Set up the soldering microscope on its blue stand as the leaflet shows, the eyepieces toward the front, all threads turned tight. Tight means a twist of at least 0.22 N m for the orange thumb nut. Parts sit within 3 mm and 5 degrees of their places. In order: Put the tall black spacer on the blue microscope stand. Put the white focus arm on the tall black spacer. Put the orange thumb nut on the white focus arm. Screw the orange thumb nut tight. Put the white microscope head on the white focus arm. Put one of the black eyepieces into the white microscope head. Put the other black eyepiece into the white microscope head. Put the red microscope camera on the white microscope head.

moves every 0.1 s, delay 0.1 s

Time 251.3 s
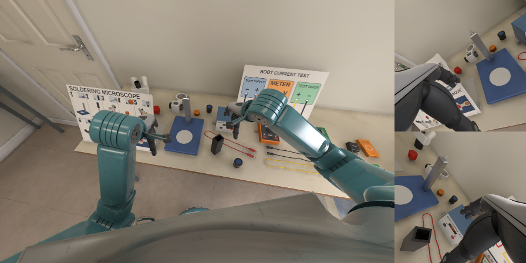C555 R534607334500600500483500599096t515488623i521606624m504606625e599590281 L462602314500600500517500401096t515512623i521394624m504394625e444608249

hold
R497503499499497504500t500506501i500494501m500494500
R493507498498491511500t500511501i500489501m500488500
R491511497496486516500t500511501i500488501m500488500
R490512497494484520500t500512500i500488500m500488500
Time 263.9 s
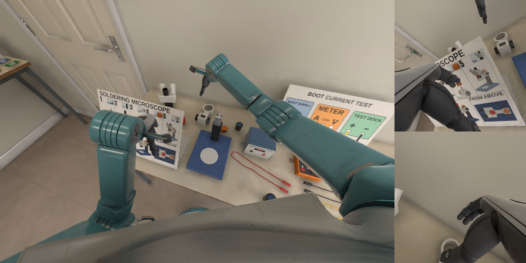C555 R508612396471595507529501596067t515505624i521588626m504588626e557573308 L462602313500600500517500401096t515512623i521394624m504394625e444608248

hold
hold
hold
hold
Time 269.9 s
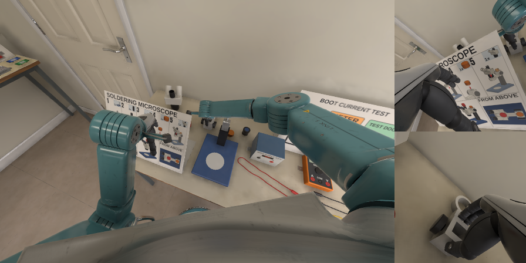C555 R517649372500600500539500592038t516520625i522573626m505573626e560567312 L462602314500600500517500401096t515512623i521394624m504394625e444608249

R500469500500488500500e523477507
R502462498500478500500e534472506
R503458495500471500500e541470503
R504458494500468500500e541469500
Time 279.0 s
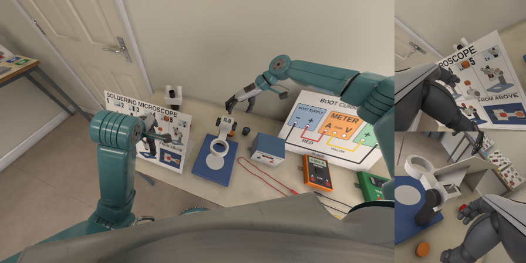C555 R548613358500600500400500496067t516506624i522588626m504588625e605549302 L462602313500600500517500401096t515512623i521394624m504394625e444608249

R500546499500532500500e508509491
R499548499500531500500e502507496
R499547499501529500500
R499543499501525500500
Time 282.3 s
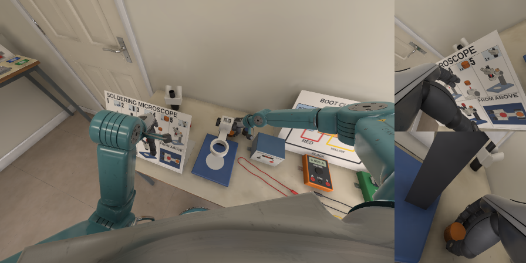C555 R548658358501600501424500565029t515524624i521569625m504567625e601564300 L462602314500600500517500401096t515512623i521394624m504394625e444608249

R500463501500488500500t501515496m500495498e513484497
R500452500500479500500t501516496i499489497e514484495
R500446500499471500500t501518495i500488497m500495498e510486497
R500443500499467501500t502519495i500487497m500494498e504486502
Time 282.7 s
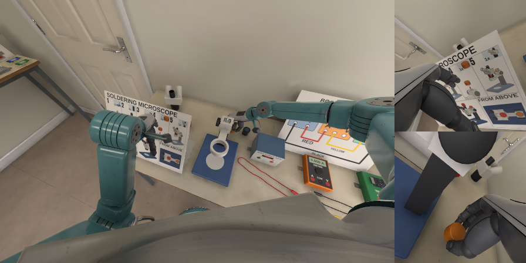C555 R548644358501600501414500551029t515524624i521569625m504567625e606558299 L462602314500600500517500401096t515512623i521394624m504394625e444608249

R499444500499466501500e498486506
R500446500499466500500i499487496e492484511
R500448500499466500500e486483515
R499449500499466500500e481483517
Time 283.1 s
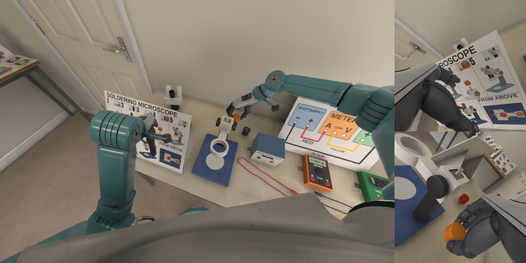C555 R548621358500600501400500506028t515525624i522569625m504567625e606552301 L462601313500600500517500401096t515512623i521394624m504394625e444608249

R499450500499466500500e477482518
R499451499499465500500e473481519
R498451499499465499500e469479519
R497451498499466499500e468477517
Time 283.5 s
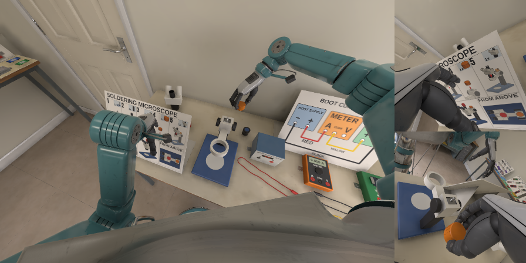C555 R548601358499600500409499458028t515524624i521568625m504567625e597545308 L462602314500600500517500401096t515512623i521394624m504394625e444608249

R496450496500466499500
R494451494500466499500
R487462487499466499500
R478483477499466499500e480486506
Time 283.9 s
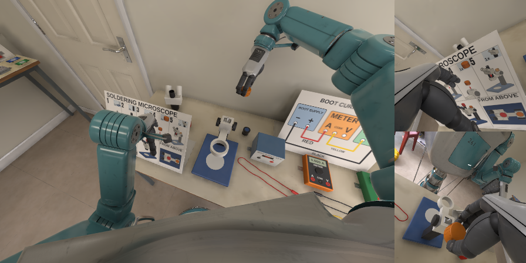C555 R546580356499600501439500421028t515524624i521568625m504567625e585535314 L462601313500600500517500401096t515512623i521394624m504394625e444608249

R473507471500466499500e488492503
R473527471500466499500e487499503
R477539476499469499500e484508504
R484543483499473500500e485515504
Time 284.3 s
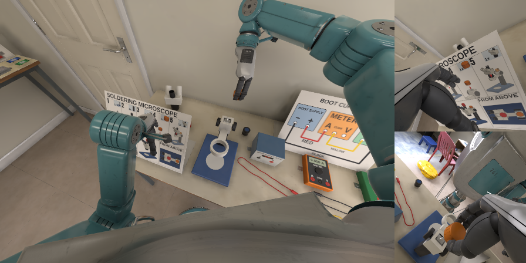C555 R536581346500600501484501401028t515524624i521568625m504567625e578532316 L462602314500600500517500401096t515512623i521394624m504394625e443608249

R491539490500479500500e488517503
R496530496500487500500e490513502
R499518499500494500500
R500508500
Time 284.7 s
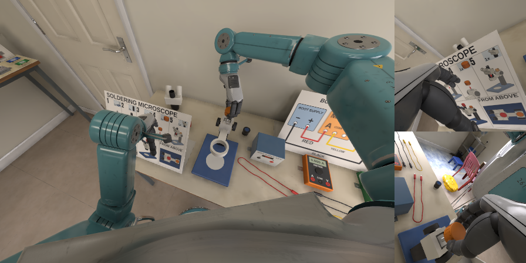C555 R532596340501600500515500401028t515524624i521568625m504567625e573538317 L462601314500600500517500401096t515512623i521394624m504394625e444608249

hold
hold
R500500500
R500502500
R501504500500500501500
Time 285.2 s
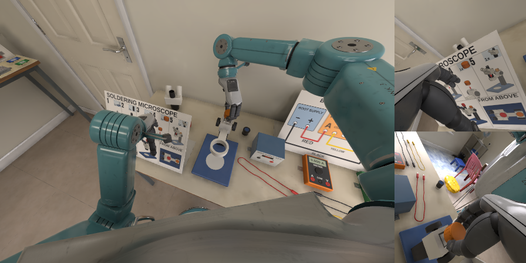C555 R532599340501600500517500401028t515524624i521568625m504567625e573539317 L462602314500600500517500401096t515512623i521394624m504394625e444608249

R501505500
R500505500
R500506500
R500506500
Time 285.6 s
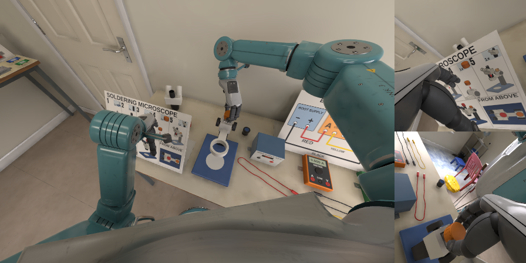C555 R532600340500600500516500401028t515524624i521568625m504567625e573540317 L462602314500600500517500401096t515512623i521394624m504394625e444608249

R500506500
R500505500
R500506500
R500506500
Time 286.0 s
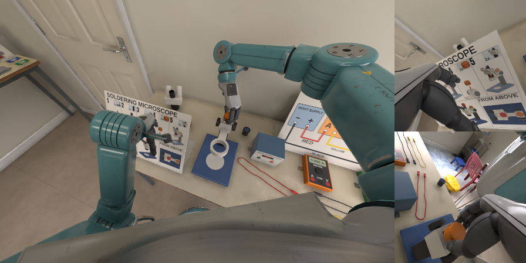C555 R532603340500600500517500401028t515524624i521568625m504567625e573541317 L462602314500600500517500401096t515512623i521394624m504394625e444608249

R500506500
hold
R500500500
hold
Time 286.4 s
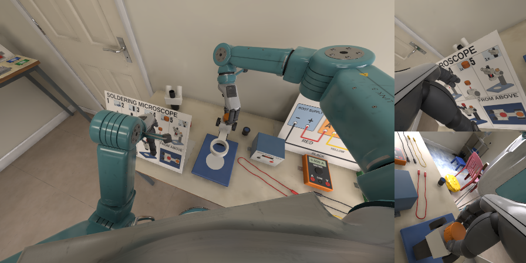C555 R532604341500600500516500401028t515524624i521568625m504567625e572542317 L462602314500600500517500401096t515512623i521394624m504394625e444608249

hold
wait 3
R501501500500507500500t503523493i499485496m501494498
R501501500500516500500t503526492i499483495m501492498
R501501500500531500500t504526491m501492497
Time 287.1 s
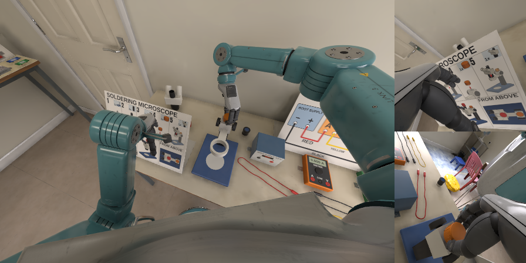C555 R532604340500600500516500401028t515524624i521568625m504567625e573542317 L462602314500600500517500401096t515512623i521394624m504394625e444608249

R500501500500545500500m500492497e532502492
R501501500500552500500
R501501499500554500500
R501501499500554500500e547499479
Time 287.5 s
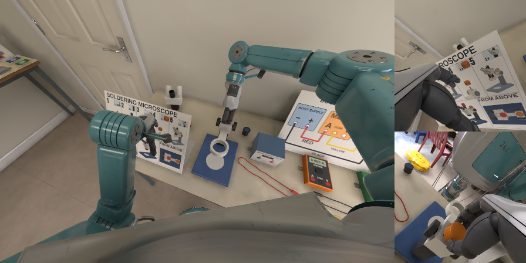C555 R532604341500600500458500409027t515525624i522568625m504566625e584543314 L462601313500600500517500401096t515512623i521394624m504394625e444608249

R501501500500554500500
R501501500500554500500
R501501499500553501500e538491474
R501501499500549501500
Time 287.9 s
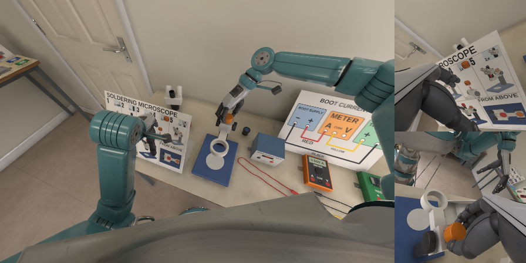C555 R532605341501600500407501464027t515525624i522568625m504566625e603543305 L462602314500600500517500401096t515512623i521394624m504394625e444608249

R501501499500544500500e522483482
R501501499500540500500
R501501499500537500500
R501501499500535500500e504489495
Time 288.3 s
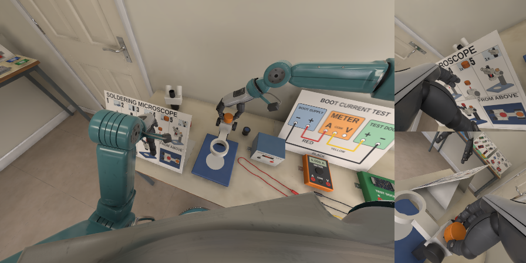C555 R532604340501600500404501527027t515525624i522568625m504567625e612536297 L462601313500600500517500401096t515512623i521394624m504394625e444608249

R500501498500534500500
R500502498500536500500
R500501499500538500500
R500501499500543499500t505525492i499482494e488507512
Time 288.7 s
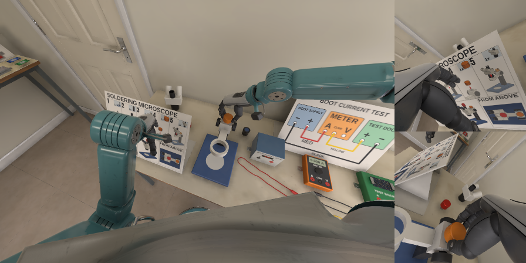C555 R532605341500600500424500565027t514525624i522569625m504567625e613535296 L462602314500600500517500401096t515512623i521394624m504394625e444608248

R500501499500549499500
R500501499500552500500
R500501499500553500500e461507528
R500501499500554499500
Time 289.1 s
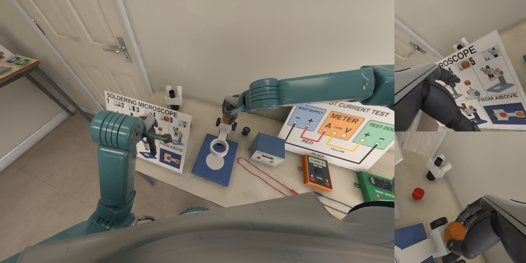C555 R532605341499600500487500599027t515525624i522569625m504567625e606539302 L462602314500600500517500401096t515512623i521394624m504394625e444608248

R499501500500554499500
R499501499500554499500e452507522
R499501499499554499500e453491519
R499501499499554499500e454478515
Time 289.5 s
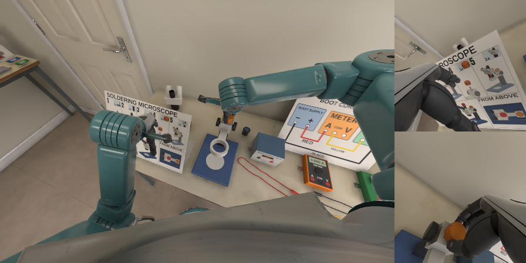C555 R532605341499600500559500580027t515525624i522568625m504566624e588542313 L462601314500600500517500401096t515512623i521394624m504394625e444608249

R500501500499554499500e455473511
R500501500500542499500e467477506
R500500500500522499500
hold
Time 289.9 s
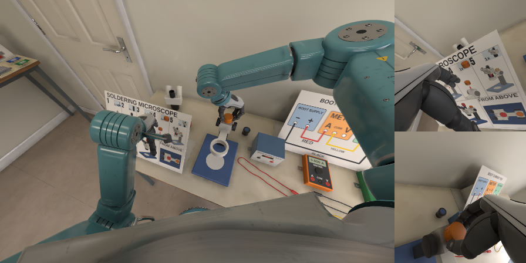C555 R532605340500600500598500522027t515525624i522568625m504566624e572532317 L462602314500600500517500401096t515512623i521394624m504394625e444608249

hold
hold
R500501500t503520494i499486496m501494498
R500501500500499500500t501507499i499495499m500498500
R500501500500498501500t500499500i500501500m500501500
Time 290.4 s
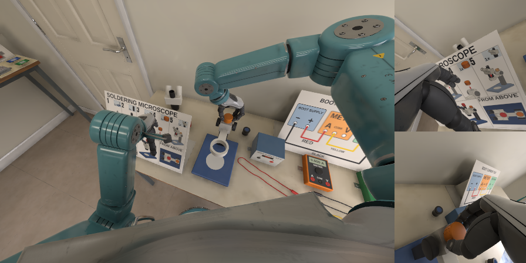C555 R532605340500600500599500516028t516525624i522568625m504566624e570532317 L462602314500600500517500401096t515512623i521394624m504394625e444608249

R500501500500498501500t500499500i500501500m500501500
R500501500500497500500t500499500i500502500m500502500
R500501500500493500500t500498500i500502500m500503500
R500500500500476500500t500494500i500506500m500507500
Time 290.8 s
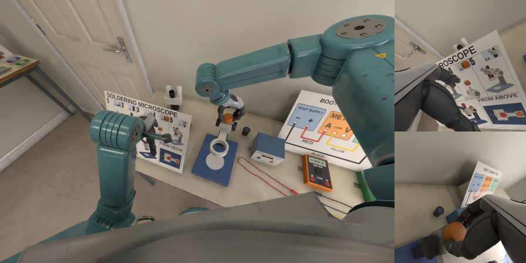C555 R532605340500600500598500521032t516522624i522571625m504568625e571532317 L462602314500600500517500401096t515512623i521394624m504394625e444608249

R500500501501458500500t500491500i500510500m500511500e519486495
R500500500501449500500t500493500i500508500
R500499499500447500500i499503500
R500499500499447500500e539489486
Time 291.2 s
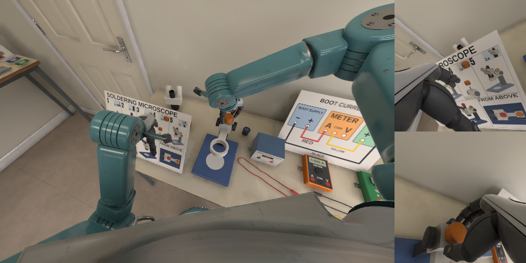C555 R532605340500600500570500571050t515515624i522580625m504579625e578527315 L462602314500600500517500401096t515512623i521394624m504394625e444608249

R501500500499446500500 Le500500500
R500500500500446501500e550503476
R500499499500447501500
R501501499500447501500e547513471
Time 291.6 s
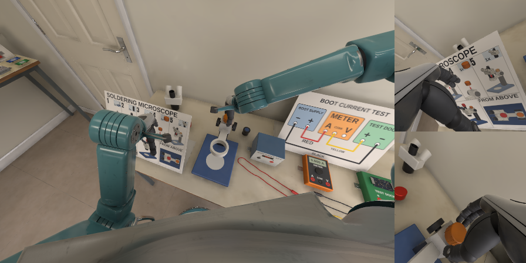C555 R532605340500600500500500600051t515514624i521579625m504580625e595525308 L462602314500600500517500401096t515512623i521394624m504394625e444608249

R501500501500448500500
R501500502500455501500
R500500501500463501500
R500500501499467501500
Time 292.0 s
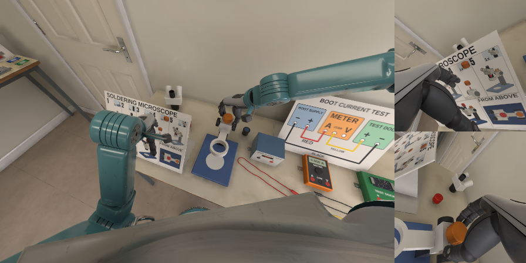C555 R532605340501600500436501577051t515514624i521579625m504580625e609527299 L462602314500600500517500401096t515512623i521394624m504394625e443608249

R501500501500470500500
R500499503501474500500
R500500502500476500500e501511502
R500500501500476500500e507527500 Le500500501
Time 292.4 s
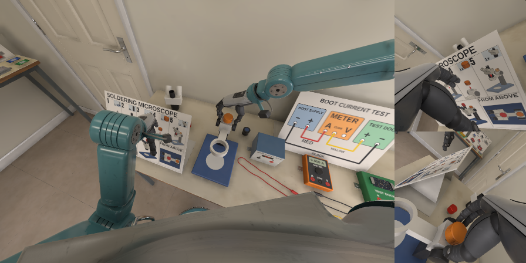C555 R532605341501600500411501545051t515514624i521579625m504580625e608521299 L462602314500600500517500401096t515512623i521394624m504394625e444608249

R501501499500473500500e507534500
R500500499500465500500e499536505
R500500500499457500500
R500500500500451500500
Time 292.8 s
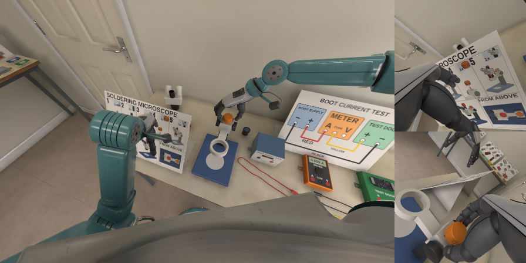C555 R532605340501600500400501503051t515514624i521579625m504580625e609533300 L462602314500600500517500401096t515512623i521394624m504394625e444608249

R499500500500448501500
R499500500500446500500e460508525
R499500500500445500500
R500500500501446499500e452501523
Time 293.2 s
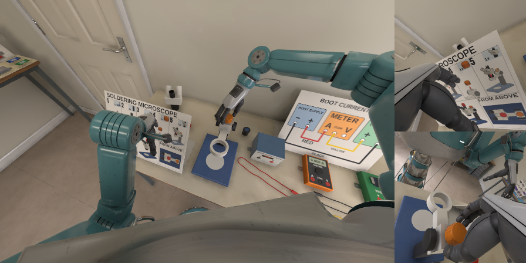C555 R532605340500600500424500435051t515514624i521579625m504580625e597540308 L462602313500600500517500401096t515512623i521394624m504394625e444608248

R500501500501446499500e453497518
R500500501501446499500
R500500501501446498500e458494511
R501500501501446498500
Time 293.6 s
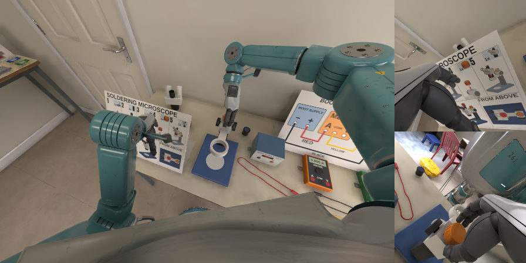C555 R532605340499600499491499400051t515514624i521579625m504580625e579541316 L462602313500600500517500401096t515512623i521394624m504394625e444608249

R501500501501448498500
R501500501501465499500e484493502
R501500501501485499500
hold
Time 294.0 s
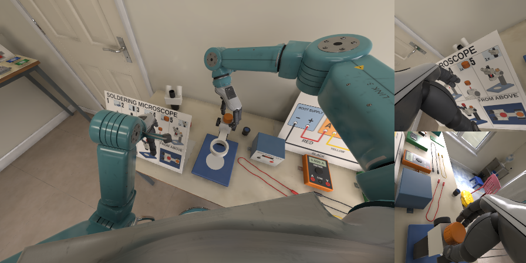C555 R532605340500600500549500413051t515514624i521579625m504580625e568538318 L462602314500600500517500401096t515512623i521394624m504394625e444608249

hold
hold
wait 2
R500500501
hold
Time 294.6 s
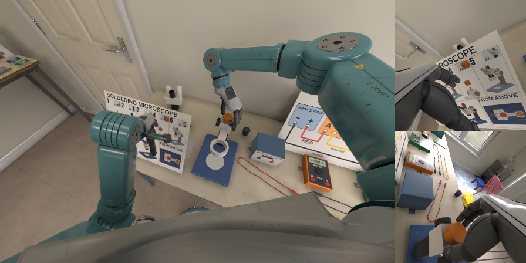C555 R532605340500600500549500413051t515514624i521579625m504580625e567538318 L462602314500600500517500401096t515512623i521394624m504394625e444608248

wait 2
R499499500t500505500i500495500m500496500
R499498500500501501500t500511500i500490500m500490500
R500498500500502501500t500512500i500488500m500489500
R501499500500506500500t500511500i500490500m500489500
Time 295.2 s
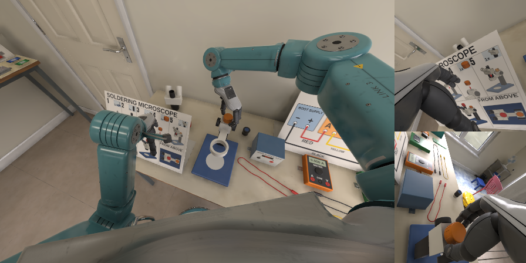C555 R532605341500600500549500413042t515518624i521575625m504576625e567538318 L462602314500600500517500401096t515512623i521394624m504394625e444608248

R500500500500524500500t500500499i500499500m500502500
R500500500500543500500t501510497i500494498m500501499
R500500500500554500500t502520494i499487496m501498498e530504495
R500500500500556500500t502518496i499489497
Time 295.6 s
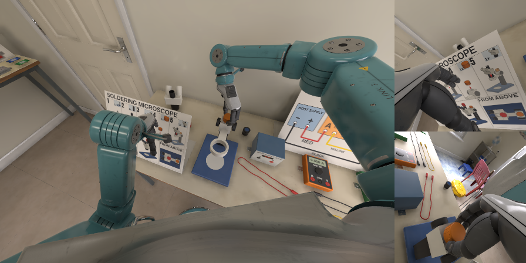C555 R532604341500600500518500402033t515523624i521571626m504571625e572539317 L462602314500600500517500401096t515512623i521394624m504394625e444608248

R500500500500556500500t502512498i499491498m500499500e544499487
R500500499500556501500t503514497i500489497m500498500
R500500500500556501500e548495479
R500500500500556501500t503518496i499485497m500494499
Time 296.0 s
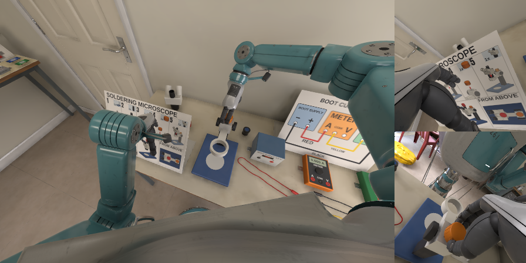C555 R532604341501600501442501419031t515525624i521570625m504570624e588539312 L462601313500600500517500401096t515512623i521394624m504394625e444608249

R500500500500556500500t503521494i499484496m500493498
R500500500500555500500t503524493i499482495m500493498e536488475
R500500500500548501500t504526492i499480494m500492498
R500500500500540501500e514479487
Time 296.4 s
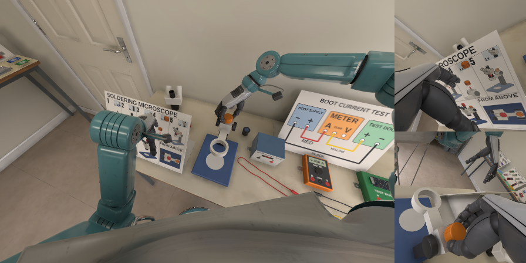C555 R532605341501600500401501485029t515525624i522570625m504569624e606536303 L462602314500600500517500401096t515512623i521394624m504394625e444608248

R500500500500535500500i498481494
R500500500500524500500
hold
hold
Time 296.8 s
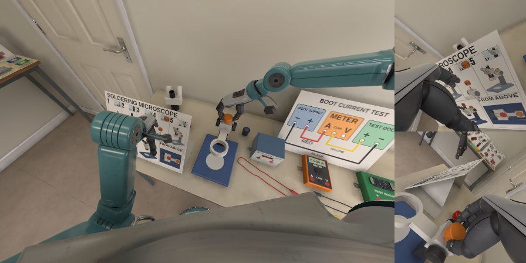C555 R532605341501600500406501533029t515525624i521569625m504568625e610528299 L462602314500600500517500401096t515512623i521394624m504394625e444608248

R500499500500500500500
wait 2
Rt502516496i499488497m501496499
R500500500500499500500t500503500i500498500m500499500
Rt500499500i500501500m500501500
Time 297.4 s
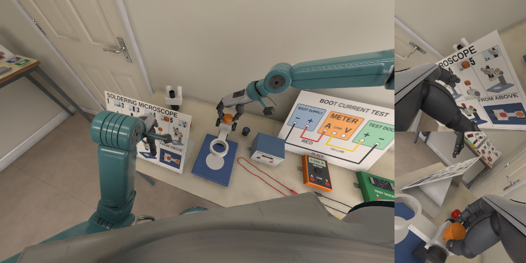C555 R532605341501600500406500535029t515525624i521570625m504568625e610528298 L462602314500600500517500401096t515512623i521394624m504394625e444608248

R500500500500498501500t500499500i500501500m500502500
R500500500500497501500t500499500i500502500m500502500
R500500500500494500500t500498500i500502500m500503500
R500501500500483499500t500493500i500507500m500507500
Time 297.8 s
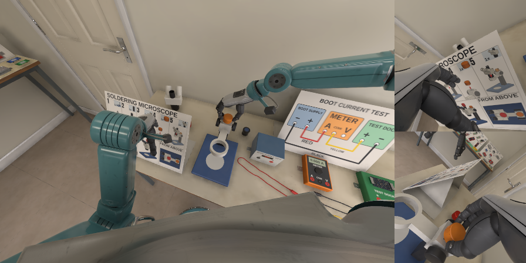C555 R532605341500600500405500531034t516522624i521572626m504571625e610529298 L462602314500600500517500401096t515512623i521394624m504394625e444608248

R500500501500471500500t500491500i500507500m500508500
R500500500500462500500t500493500
R500500500500455500500t500497500
R499500500500450500500
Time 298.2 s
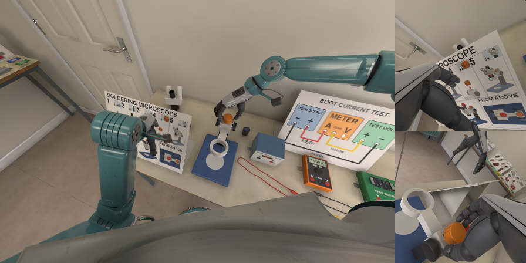C555 R532605341500600500401500488050t515514624i521579626m504579625e608535301 L462602314500600500517500401096t515512623i521394624m504394625e444608248

R499500500500449500500e462508525
R500501500500449500500
R500500501500449499500
R500500500500448499500e453500519
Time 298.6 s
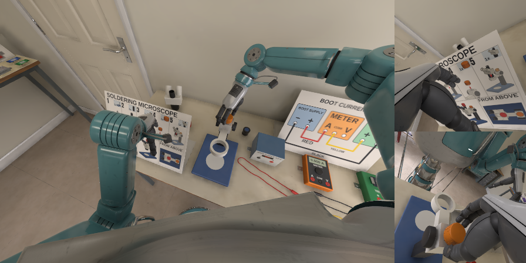C555 R532605340499600500434499425050t515514624i521579626m504579625e594539310 L462602314500600500517500401096t515512623i521394624m504394625e444608248

R500500500501448499500
R500500501501449499500
R501501501501449499500e465498508
R501501501501449499500
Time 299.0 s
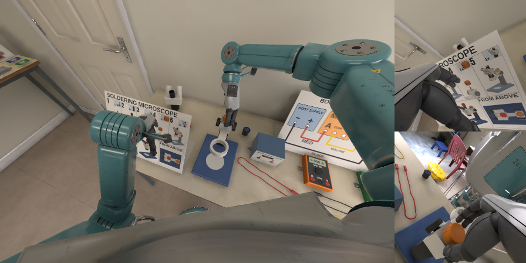C555 R531604340498600499501499400050t515514624i521579626m504579625e576540316 L462602314500600500517500401096t515512623i521394624m504394625e444608248

R501500501501448498500e476491503
R500500501501456499500
R500499501501475499500
R500500500
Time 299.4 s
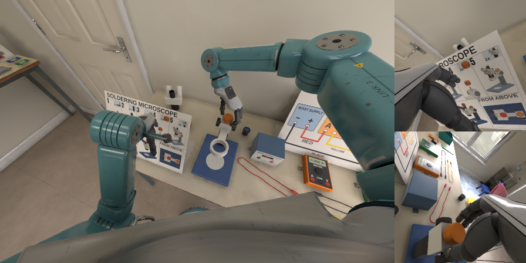C555 R532605340500600499562500421050t515514624i521579626m504579625e567537318 L462602314500600500517500401096t515512623i521394624m504394625e444608249

hold
hold
Rt500503500i500498500m500498500
R500500500500501501500t500508500i500492500m500493500
R500500501500502501500t500513500i500488500m500488500
